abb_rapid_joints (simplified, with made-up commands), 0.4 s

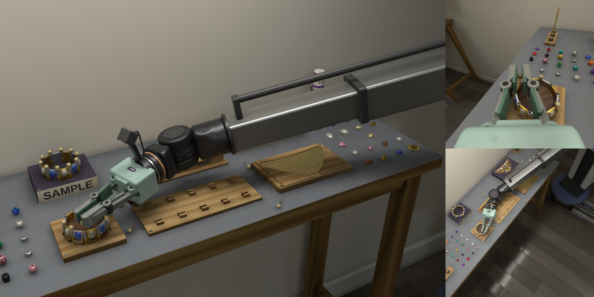R joints 6 78 239 240 93 -40 79, 1150 38 927, 82 56 -13, 57 -82 2, 8. Torso joints 662. Base. Camera 1119 754 1447, -24 -83 -50, -96 28 0
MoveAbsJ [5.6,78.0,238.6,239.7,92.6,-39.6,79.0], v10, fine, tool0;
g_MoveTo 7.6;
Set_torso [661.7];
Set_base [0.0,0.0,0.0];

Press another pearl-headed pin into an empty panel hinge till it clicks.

MoveAbsJ [5.6,76.5,242.0,243.1,94.0,-39.7,77.0], v60, fine, tool0;
g_MoveTo 0.4;
